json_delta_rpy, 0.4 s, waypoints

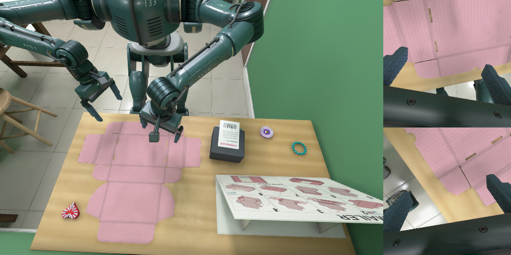R 421 -94 123, 21 17 -96, 93 -33 15, 110. L 523 113 133, 0 -17 -98, -35 -92 16, 110. Base. Camera 793 223 670, -48 -1 -88, -3 100 1

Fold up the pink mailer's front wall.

{"right": {"position": {"x": -14.2, "y": -3.5, "z": -4.8}, "rotation": {"roll": -1.8, "pitch": 4.5, "yaw": -3.8}}, "left": {"position": {"x": -0.1, "y": 0.1, "z": -0.3}}, "base": {"forward": -0.1, "left": 0.2, "turn_left": 0.0}}
